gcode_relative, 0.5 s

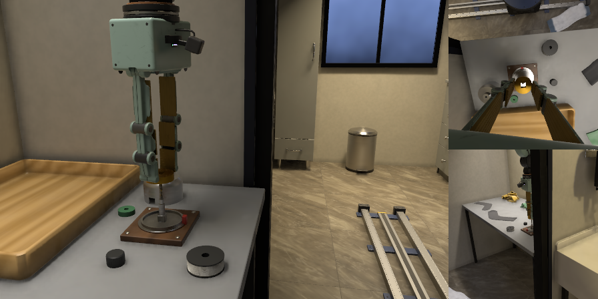R 820 -57 908, 0 0 -100, 22 98 0, 50. Base. Camera 579 557 1108, 19 -95 -26, -98 -19 -1

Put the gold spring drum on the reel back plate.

G91 G1 X-0.9 Y-0.1 Z-44.1 A0.0 B0.0 C0.0 S40.1
